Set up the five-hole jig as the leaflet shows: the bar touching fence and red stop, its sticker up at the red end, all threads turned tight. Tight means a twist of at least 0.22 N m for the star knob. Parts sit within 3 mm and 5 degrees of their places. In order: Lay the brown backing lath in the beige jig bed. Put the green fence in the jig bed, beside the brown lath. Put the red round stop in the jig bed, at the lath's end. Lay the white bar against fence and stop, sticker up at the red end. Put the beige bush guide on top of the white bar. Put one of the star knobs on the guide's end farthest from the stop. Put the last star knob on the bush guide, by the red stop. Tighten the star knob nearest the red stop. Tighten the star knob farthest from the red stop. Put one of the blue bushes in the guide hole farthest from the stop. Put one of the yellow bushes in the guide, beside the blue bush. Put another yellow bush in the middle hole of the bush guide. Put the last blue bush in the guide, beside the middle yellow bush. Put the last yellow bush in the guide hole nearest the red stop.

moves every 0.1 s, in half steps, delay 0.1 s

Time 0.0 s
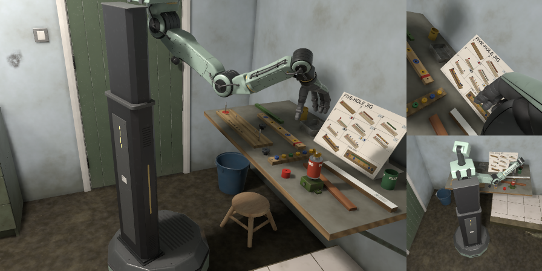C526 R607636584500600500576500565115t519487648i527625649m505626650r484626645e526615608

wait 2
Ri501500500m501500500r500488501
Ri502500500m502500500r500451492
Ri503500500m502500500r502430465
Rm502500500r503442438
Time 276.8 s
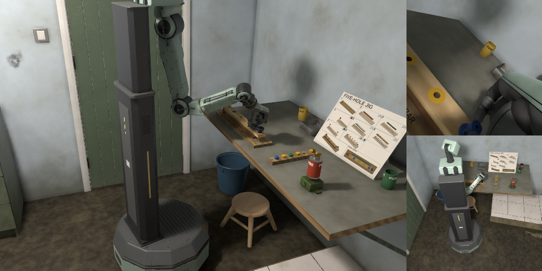C526 R573697683503600502578497562006t522538628i524572630m508554576r486551568e475671687

R500502500
hold
hold
hold
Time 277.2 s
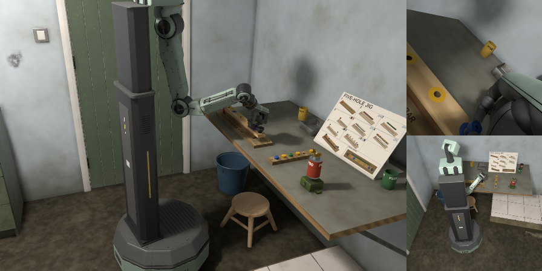C526 R573697683503600502578497562006t522538628i524572630m508554576r486551568e475671687

R498504501499500498500
R498510501
R498512501500500497500
R500510500
R500506500
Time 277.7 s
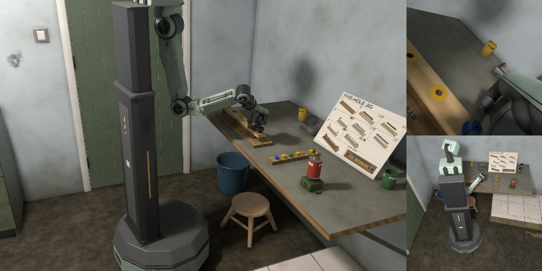C526 R573699683504600501578496562006t522538628i524572630m508554576r486551568e474671687

Rt502506498
hold
hold
hold
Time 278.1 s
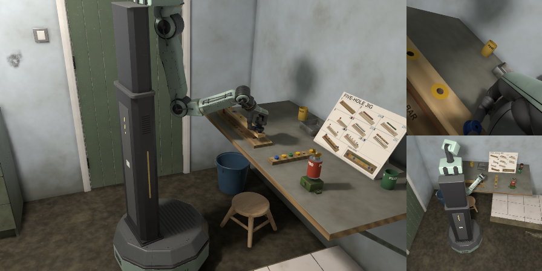C526 R573700683504600502578496562006t523538628i524572630m508554576r486551568e473671687

Rt501503499i501497499
Rt499500500i500499500
Rt500499500i500501500
hold
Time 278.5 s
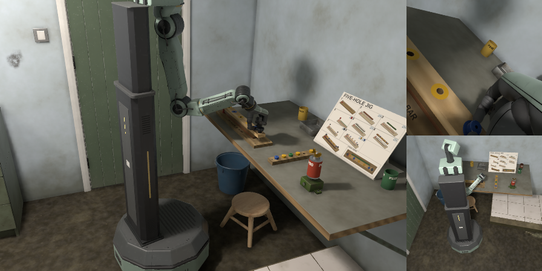C526 R573700683504600502578496562008t522537629i524573631m508554576r486551568e473671687

Rt500499499i500501499
Rt500498500i500501500
Rt500494501i499506500m500500501r500499501
Rt500494501i499508500m500499506r500498506
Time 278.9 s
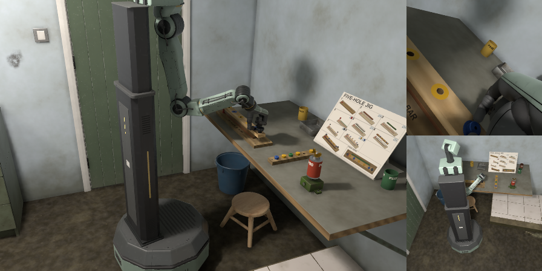C526 R573700683504600502578496562010t523535628i524575630m508554576r486551568e473671687

Rt500497500i499506500m500498509r500497508
Rm500499509r500498508
Rm500500507r500499506
hold
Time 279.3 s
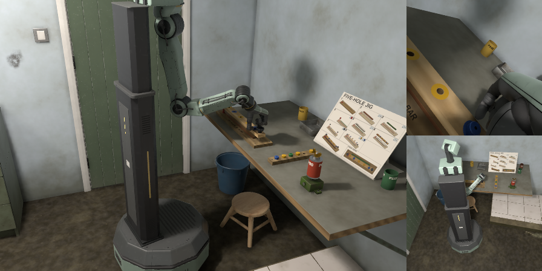C526 R573700683504600502578496562017t522530629i523582630m508552586r487548577e473671687

hold
Rm500500501
Rr500500501
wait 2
R500484500
R500464500
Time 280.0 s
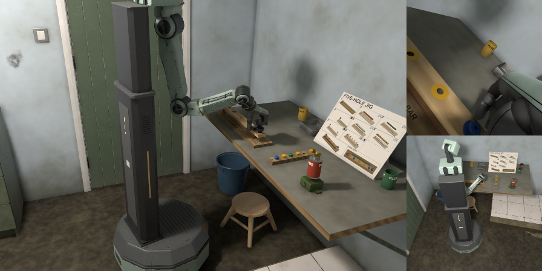C526 R573699683505600502578496562017t522530629i523582630m508552589r487548580e474671687

R503448497500502500500
R508438494500506500500
R524434485501518502500
R541438474501532502500
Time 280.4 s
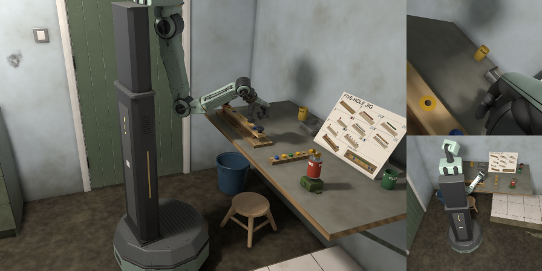C526 R575686681505600501582495557017t522530629i523582630m508552589r487548580e479670685

R559450462501542502500
R572464455500548500500
R576476454498548501500
R576484454500550500500
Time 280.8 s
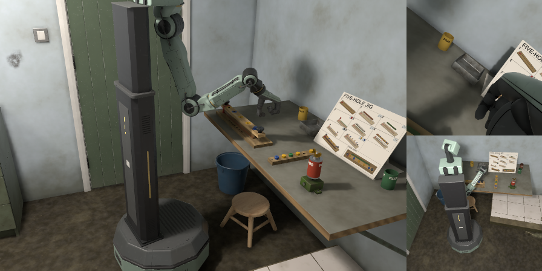C526 R590677672503600501597496526017t522530629i523582630m508552589r487548580e491667682

R573490454500550500500
R573496454499550498500
R573500454499550498500
R572504455497550500500
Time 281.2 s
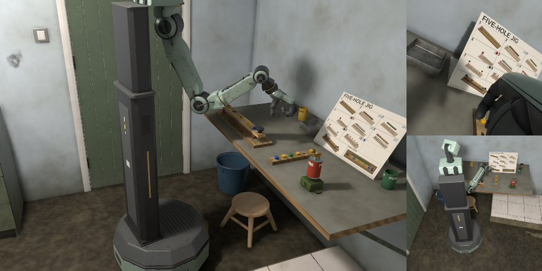C526 R604676663503600500600497492017t522530629i523582630m508552589r487548580e499663681

R573508454497550500500
R574512455499550498500
R575518452499550498500
R573526454499550498500
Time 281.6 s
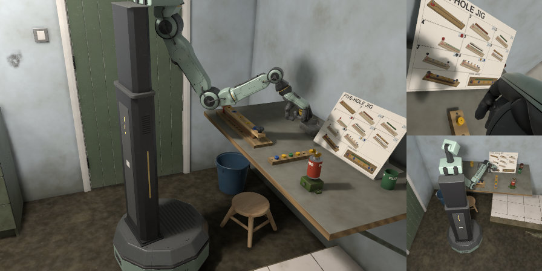C526 R622678651502600500587498451017t522530629i523582630m508552589r487548580e515655680

R565536460499546498500
R556544465497540500500
R544552472497532500500
R529560482499524498500
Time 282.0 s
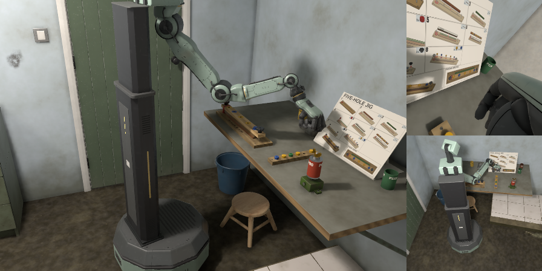C526 R635687643501600499568498427017t522530629i523582630m508552589r487548580e527645679

R515560490499514498500
R505550496499506498500
R500532500
R498514501
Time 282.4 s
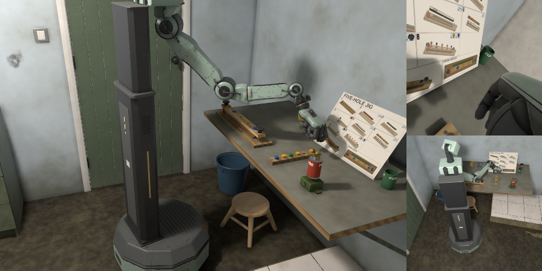C526 R637697641502600499563498422017t522530629i523582630m508552589r487548580e529643679

hold
hold
R500514500
R499528498
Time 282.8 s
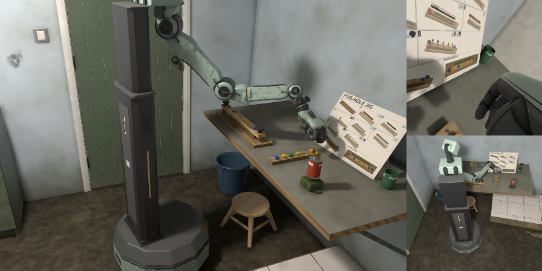C526 R637698641502600499563498422017t522530629i523582630m508552589r487548580e529644679

R497540500
R497546500498500501500
R497544500
R500534500
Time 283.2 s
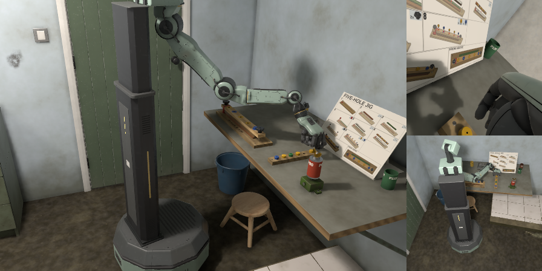C526 R637708641501600498563498423017t522530629i523582630m508552589r487548580e529643679

R500528500
R500522500
R497514500
hold
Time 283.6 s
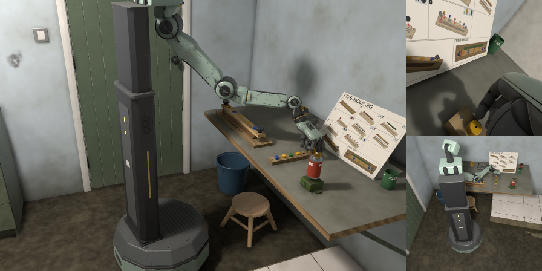C526 R637713641501600498563498423017t522530629i523582630m508552589r487548580e530643679

hold
R500500500t500502500i500498500
Rt500505500i501495500
hold
Ri501495500
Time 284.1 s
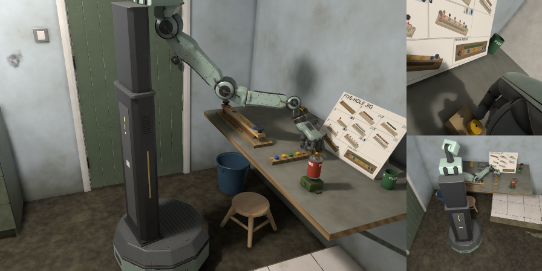C526 R637713641501600498563498422015t523532629i523580630m508552589r487548580e530643679

Rt500502500i500495500
Ri500495500
Rt499502500i500495500
Rt500499499i500499499
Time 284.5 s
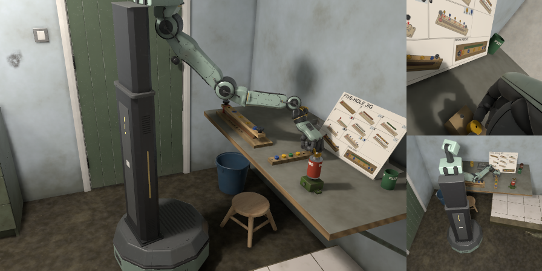C526 R637713641501600498563498422008t522536629i524574631m508552589r487548580e530643679

Rt500502498i500497498m500500498r500501498
Rt501505497i501495497m500500496r500500496
Rt501506498
Rt501507498i501493497m500500496r500500496
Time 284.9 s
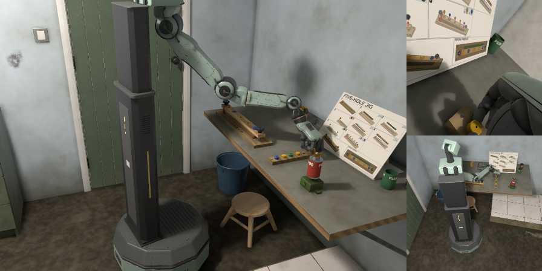C526 R637713641501600498563498422006t522537628i524573630m508552586r487548577e530643679

Rm500500496r500500497
Rm500500496r500500497
Rm500500496r500501497
Rm500500496r500501497
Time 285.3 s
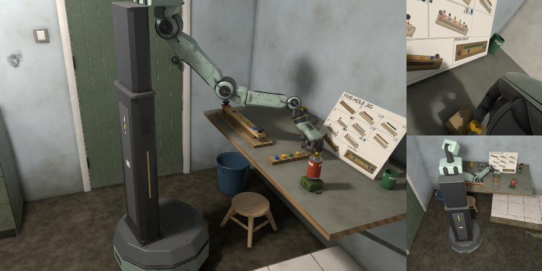C526 R637713641501600498563498422006t523537628i524572630m508552581r487548573e530643679

hold
Rm500501497r500501497
hold
hold
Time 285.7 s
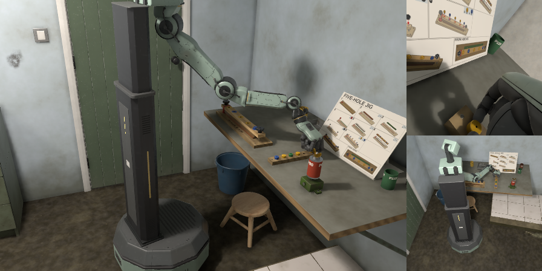C526 R637713641501600498563498422006t523537628i524572630m508553577r486550569e530643679

Rm500501499r500502499
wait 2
R500490500
R500482500
R500478500
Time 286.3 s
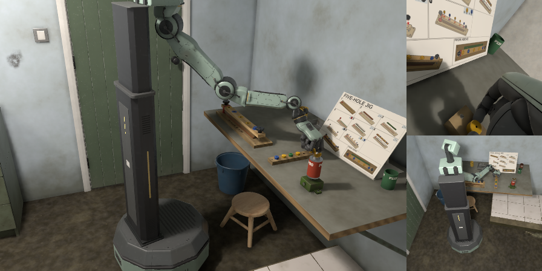C526 R637712641501600498563498422007t523537628i524572630m508554576r486552568e530643679

R498476501
R498466501
R495456504500498500500
R484444513500492500500
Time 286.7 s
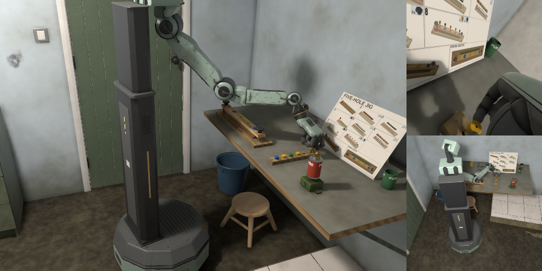C526 R637706641501600498563497422007t523537628i524572630m508554576r486552568e529644679

R472438523500484500500
R461442534500478500500
R452450542500474500500
R443458547501472502500
